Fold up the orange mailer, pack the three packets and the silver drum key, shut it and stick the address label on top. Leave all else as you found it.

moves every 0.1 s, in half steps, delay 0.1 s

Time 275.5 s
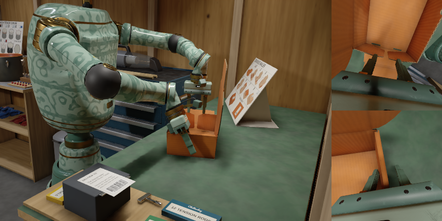C517 R530608483546585476487480403046e464541439 L537595550501600500401501514052e515529617

hold
R503514499498500499478
hold
hold
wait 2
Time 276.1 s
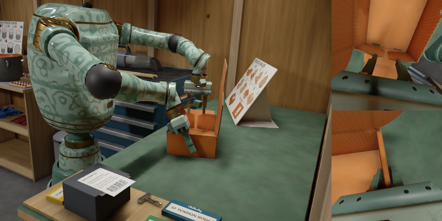C517 R530609484546586477488480403025e464541439 L537595550501600500401501514052e515529617

R503516492
hold
R503516492
R503516492
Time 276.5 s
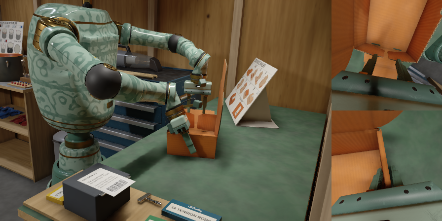C517 R530609484546586477488480403025e464542439 L537595550501600500401501514052e515529617

hold
hold
R503518495497502498506
R504522498
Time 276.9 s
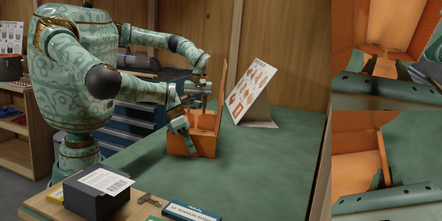C517 R530609484546586477488480403031e464542439 L537595550501600500401501514051e515529617

R503522499
hold
hold
hold
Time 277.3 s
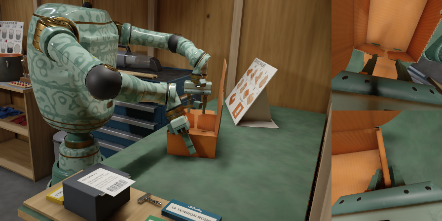C517 R530609484545586476488480403031e464542439 L537595550501600500401501514051e515529617

hold
hold
hold
hold
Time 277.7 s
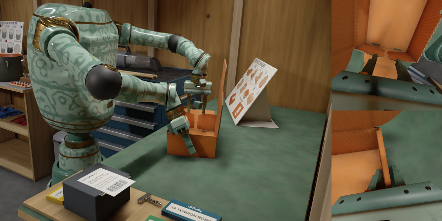C517 R530609484545586477488480403031e464542439 L537595550501600500401501514051e515529617

R506498499498502496508e505496503 L502488518502484501491
R506480499e504486498 L504464537502464501475
R508480498497500493491 L509460550500448500500
R504492498498500496479 L508476555502438501486
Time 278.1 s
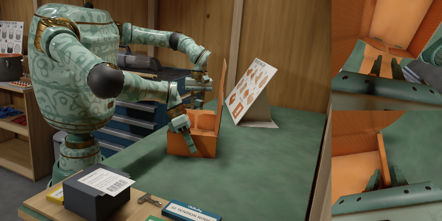C517 R531607483546585476487480403030e465540439 L538590557501600500400501492026e515524624

R502502497 L510492556501434503500
L513496555501434503487
L513498558502436501500e489478544
R500500500497500501497 L513496558502436501500
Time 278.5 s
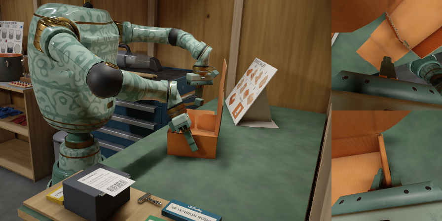C517 R531607483547585477487480403020e465540439 L541588570500600500419500442000e513520633

L515500559502434501500
L518504561502434501500
L518506561502436501500
R498502499 L518510561500436500500
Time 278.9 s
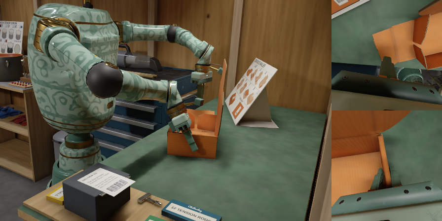C517 R531607483547585477488480403020e465540439 L544589581499600500450500414000e510517641

L518528559500436500500
L515550552502444501500
L509580533502466501500
L504592512500488500500
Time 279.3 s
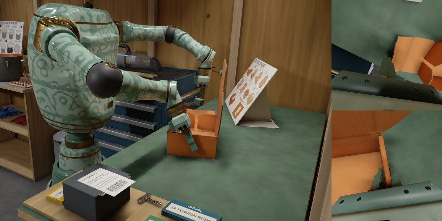C517 R531607483547585477488480403020e464540439 L547599592499600500486500401000e507521646

L499564502
L498524499
hold
hold
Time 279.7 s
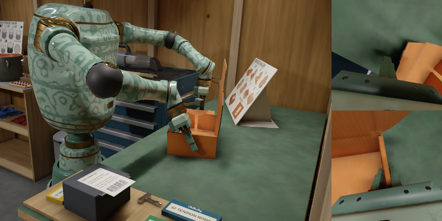C517 R531607483547585477488481403020e465540439 L547607592499600500487500401000e507526645

L500500500
hold
L500496490493498500512
L498490472477498501500
L495488465466500503519
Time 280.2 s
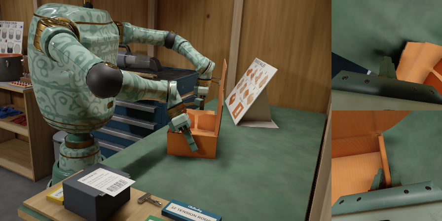C517 R531607483547585477488481403020e465540439 L547607590499600496487496401012e507527646

L496494471461500504500
L493506471462500505522
L497510476462498505500
L497510469462498505500
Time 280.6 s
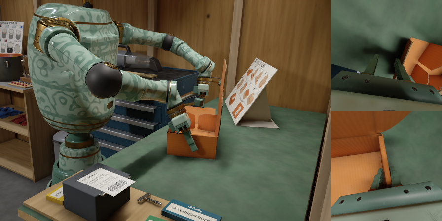C517 R531607483547585477487481403020e464540439 L546606584496595470488470406051e503532652

L494508457463500504500
L494506449465500505500
R502502501 L493502447465500505500e493530495
L495492455463498504500e491528499
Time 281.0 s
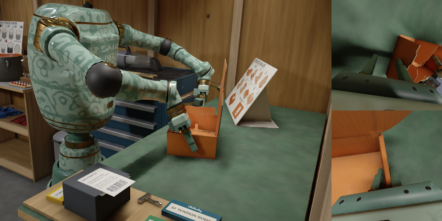C517 R531607483547585477487481403020e464540439 L545607575492584446489445417051e501538652

L494490457461498504500
L494492457462500505500
L495494458463500504500
L495488462473500503500
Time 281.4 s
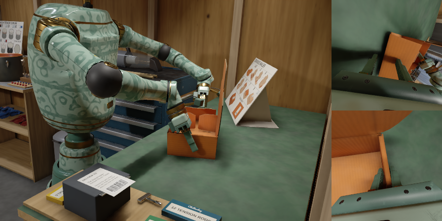C517 R531607483547585477487481403020e464540439 L544606566490566426492425434051e498546651

L494472469487498501500
L494462469500500500493
L494464469508500498500
L493470464516500499500
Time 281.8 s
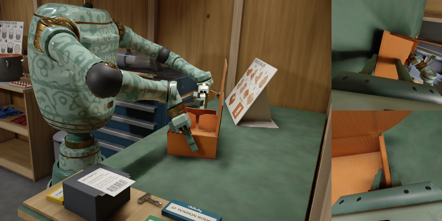C517 R531607483547585477487480403020e464540439 L543600560490560421492420440052e499545650

L491474457523502499500
L490480454529502496500
L490488454535500495500e543442449
L490494454538500495503
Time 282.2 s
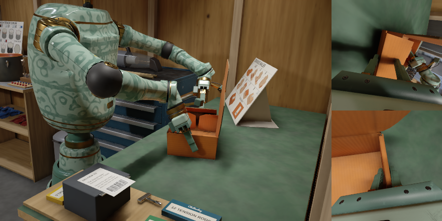C517 R531607483547585477487480403020e464540439 L542595552491573432490432428045e507536643

L492496455538500495500
L493502461537500496503
L494506474537500496500
L497508486531500494500
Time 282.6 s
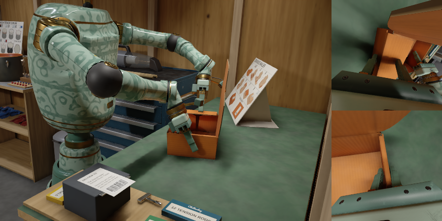C517 R531607483547585477487480403020e464540439 L541595543494588453489453412051e513526628

L499504494
hold
hold
hold
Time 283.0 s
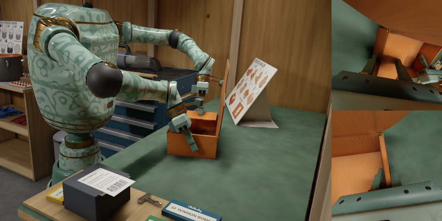C517 R531607483547585477487480403020e464540439 L541596542496593463488462408051e514524625

hold
L492508497516502499500
L487514494532504496495
L489520495539504496500
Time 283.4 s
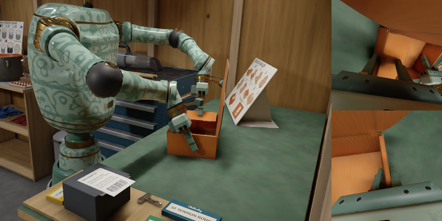C517 R531607483547585477488480403020e464540439 L540597542497596473486473405051e515521619

L493526500538502495491
L497532505533502494500
L499536509529500493505
L501530513518500488500
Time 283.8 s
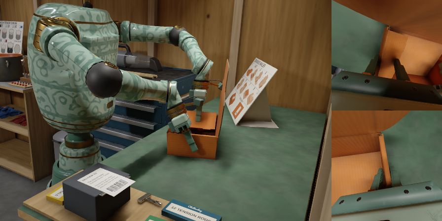C517 R531607483547585477488481403020e464540439 L540602543501600498485498401047e516520606

L501518516509500480507
L504510519504500476500
R501500498496502499500 L502508518504500476506
R499500497 L502508518504502476500
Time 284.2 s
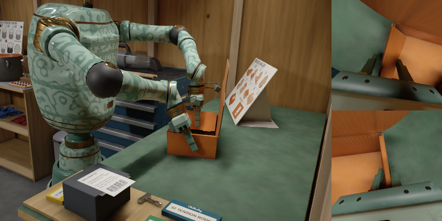C517 R531607483547585477487481403020e465540439 L540605546516599502485504401060e516517606

L503506514505502479505
L503502514504500481500
L501502516506500480512
L504504519508502474500
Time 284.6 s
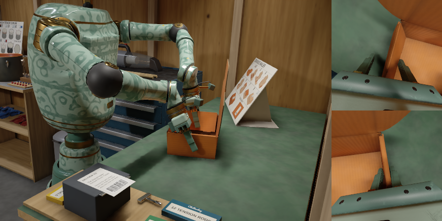C517 R531607484547585477487481403020e465540439 L541606549531595504486509401078e516515606

L502502521510504468508
L502502521512504469500e499500487
L501500516513504475500e500512490
L501500513510504485500
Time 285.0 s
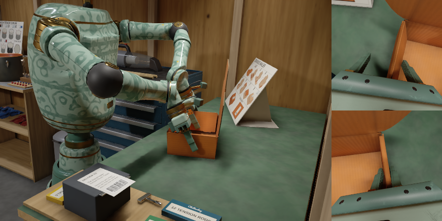C517 R531607484547585477487481403020e465540439 L541606551551586508486518403087e516515604

hold
L501502506503500499500
L499502504
hold
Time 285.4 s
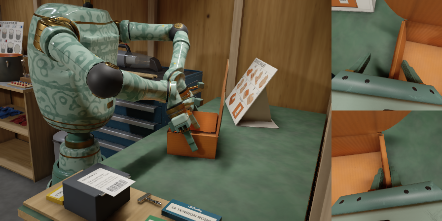C517 R531607484547585477487481403020e465540439 L541606552553584509485519403087e516516604

hold
hold
hold
hold
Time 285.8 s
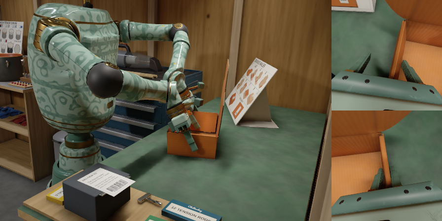C517 R531607484547585477487481403020e465540439 L541606552553584509485520403087e516516604

L504504505503500502493
L507508505503502502485
L507512507
L504514508503500499500e500522510
